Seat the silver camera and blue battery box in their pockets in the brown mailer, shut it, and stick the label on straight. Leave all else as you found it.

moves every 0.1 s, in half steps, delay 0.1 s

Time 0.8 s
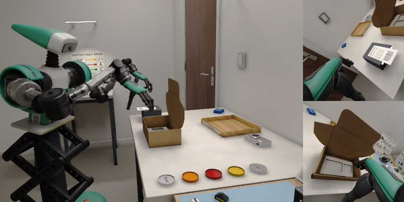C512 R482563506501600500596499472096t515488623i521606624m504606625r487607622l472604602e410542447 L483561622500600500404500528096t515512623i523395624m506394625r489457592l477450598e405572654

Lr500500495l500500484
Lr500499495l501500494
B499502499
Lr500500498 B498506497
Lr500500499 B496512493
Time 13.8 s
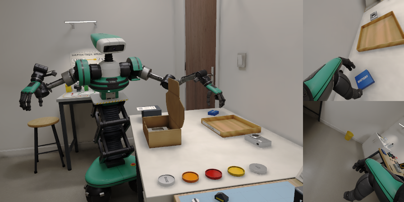C512 R336565550500600500473500404075t515502625i521592626m504592625r488593622l472594607e304556639 L600587598501600500426500567066t515493624i524413626m506412625r490460566l479461560e534557681

L492540496
L498540498
L500534500
L500518500
hold
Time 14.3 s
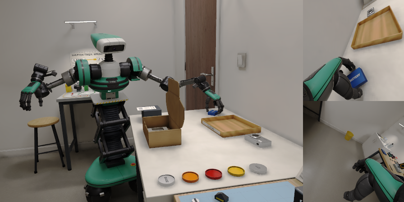C512 R336565550500600500473500404075t515502625i521592626m504592625r488593622l472594607e304556639 L598596597501600500426500567066t515493624i524413626m506412625r490460566l479461560e532561682

L500500502
Lt500497500i500502500m500503500
Lt500495500i500504500m500505500
Li500504500
Lt500495500i500504500m500505500
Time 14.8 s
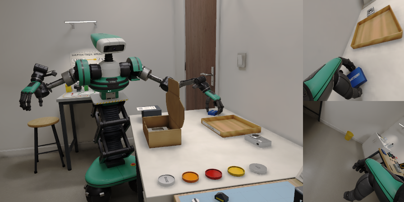C512 R336565550500600500473500404075t515502625i521592626m504592625r488593622l472594607e304556639 L598596597501600500426500567060t515490624i524415626m506416625r490460566l479461560e532561682

Lt500496500i500504500m500505500
Lt500496500i500505500m500505500
Lt500496500i500505500m500505500
Lt500496500i500505500m500505500
Lt500496500i500505500m500505500
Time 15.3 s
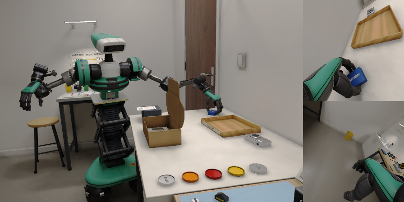C512 R336565550500600500473500404075t515502625i521592626m504592625r488593622l472594607e304556639 L598596597501600500426500567047t515485624i524422626m506423625r490460566l479461560e532561682

Lt500501500i500506500m501500500
Lt500497499i500502499m500502499
Lt500489498i499503499m500504498r500500498l500500498
Lt501481497i499506499m500508498r500500497
Lt501482497i499508499m500508498l501500497
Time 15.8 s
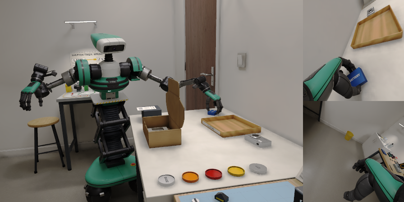C512 R336565550500600500473500404075t515502625i521592626m504592625r488593622l472594607e304556639 L598596597501600500426500567045t515484624i524425625m506425625r490460566l478461559e532561682

L500496500t501482497i499509499m500509498r500500497
L500482500t501483497r500500497l501499498
L500466500l501500498
L500448500r500500497l500500498
L500438500
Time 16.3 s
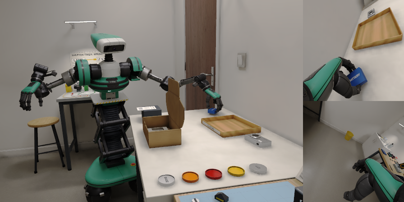C512 R336565550500600500473500404075t515502625i521592626m504592625r488593622l472594607e304556639 L598592597501600500426500567043t515483624i523425625m506425625r490460561l479460555e532560682

L500442500r500499497l500500498
L500458500
L500478500r500499498l500499498
hold
Lr500499498l500499498
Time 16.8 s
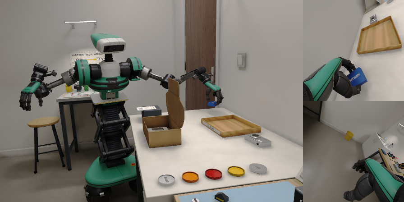C512 R336565550500600500473500404075t515502625i521592626m504592625r488593622l472594607e304556639 L598581597501600500426500567043t515483624i523425625m506425625r490459558l479460553e533556680

hold
L496498500500502500500
L480496498500506500500r499498499l500499500
L462492495500510500500
L434486489500518500500
L410480484500524500500e502518522
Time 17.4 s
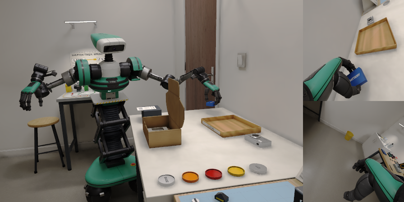C512 R336565550500600500473500404075t515502625i521592626m504592625r488593622l472594607e304556639 L594581596501600500429500570043t515483624i523425625m506425625r490457556l478458551e533558682

L392480478500528502500e498518518
L383480474500530502500e494516508
L379480470500530502500
L379482468502530502500
L379484466502530502500
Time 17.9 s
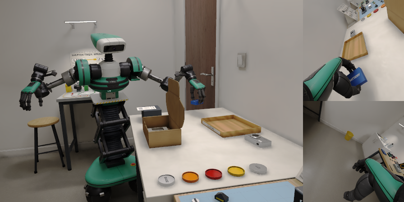C512 R336565550500600500473500404075t515502625i521592626m504592625r488593622l472594607e304555639 L567576590501600500448501585043t515483624i523425625m506425625r490457556l478458551e532563685

L381484464500530502500
L381484462500530502500
L383484460500530500500
L383488458500530500500
L383488456500530502500
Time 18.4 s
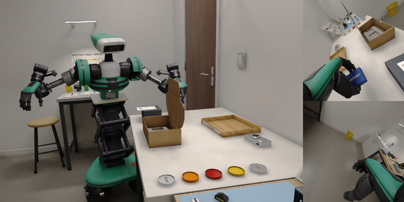C512 R336565550500600500473500404075t515502625i521592626m504592625r488593622l472594607e304555639 L536572580501600501472500596043t515483624i523425625m506425625r490457556l478458551e527565677

L383488456500530502500
L385488454500532502500
L387490452500534500500
L389490450500534500500
L397492452498534502500
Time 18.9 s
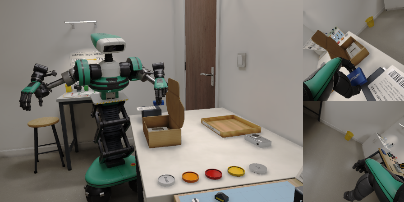C512 R336565550500600500473500404075t515502625i521592626m504592625r488593622l472594607e304555639 L506570568501600501500499600043t515483624i523425625m506425625r490457556l478458551e518564663

L409492456498534502500
L433494465498528500500
L454496475500518500500
L478498488500510500500
hold
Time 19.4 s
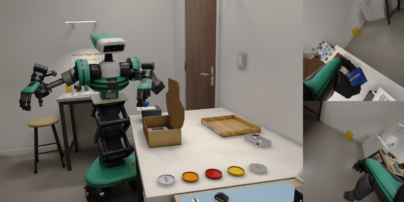C512 R336565550500600500473500404075t515502625i521592626m504592625r488593622l472594607e304555639 L485568557501600501526499597043t515483624i523425625m506425625r490457556l478458551e508560652

hold
L500498502
hold
B500499501
B500496504
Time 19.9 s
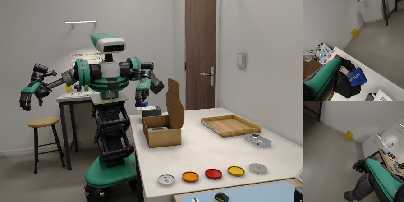C512 R336565550500600500473500404075t515502625i521592626m504592625r488593622l472594607e304555639 L484568557501600501528499596043t515483624i523425625m506425625r490457556l478458551e508560651

B500492507
B501489510
B501486513
B501483517
B501480520
